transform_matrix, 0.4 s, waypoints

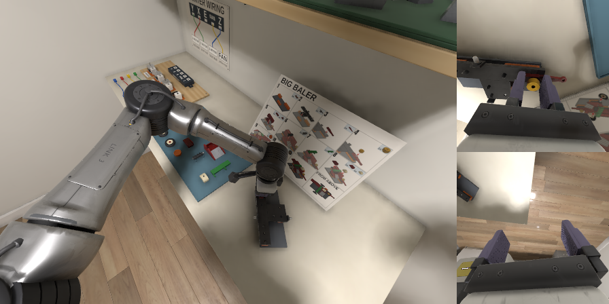R 317 -317 318, 0 0 -100, 0 -100 0, 94. L 486 80 59, 0 0 -100, 89 46 0, 28. Base. Head 34 54. Camera 221 40 604, 49 33 -81, 55 -83 0
right matrix: 1.000 0.000 0.000 0.317 0.000 -1.000 0.001 -0.317 0.000 -0.001 -1.000 0.318; gripper: 0.094
left matrix: -0.464 0.886 -0.004 0.486 0.886 0.464 -0.001 0.080 0.001 -0.004 -1.000 0.059; gripper: 0.028
base: 0.000 0.000 0.000
head: 0.587 0.941

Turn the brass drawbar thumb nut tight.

left matrix: -0.831 0.556 -0.003 0.486 0.556 0.831 -0.003 0.081 0.001 -0.004 -1.000 0.060
